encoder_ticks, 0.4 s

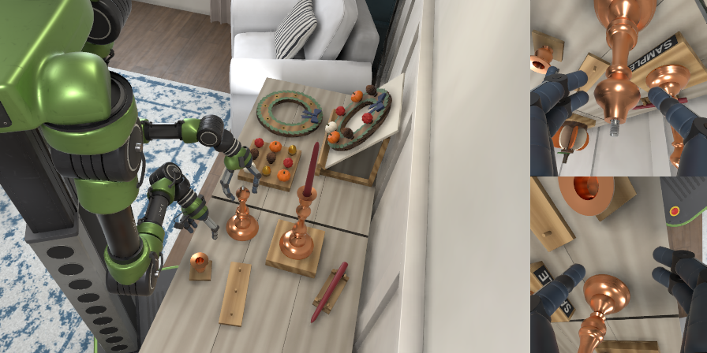R joints -73 -12 98 -48 -106 -68, 260 -18 114, 15 -10 -98, -72 66 -18, 69, tips 0 -44 145, 12 43 147, -12 43 147. L joints -17 -21 118 5 -50 -146, 403 47 201, 4 -47 -88, 99 14 -2, 62, tips 0 40 146, 12 -39 146, -12 -39 147. Torso joints 798. Base. Camera 219 -777 1279, 19 62 -76, 97 -24 5
1213,1906,3160,1507,846,1269,69,0,-44,145,12,43,147,-12,43,147,1859,1804,3393,2109,1479,382,62,0,40,146,12,-39,146,-12,-39,147,798,0,0,2048

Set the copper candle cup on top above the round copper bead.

1301,1798,3283,1592,867,1268,70,0,-43,145,12,43,147,-12,43,147,1980,1777,3423,2209,1458,253,62,0,39,145,12,-39,146,-12,-39,147,798,0,0,2048
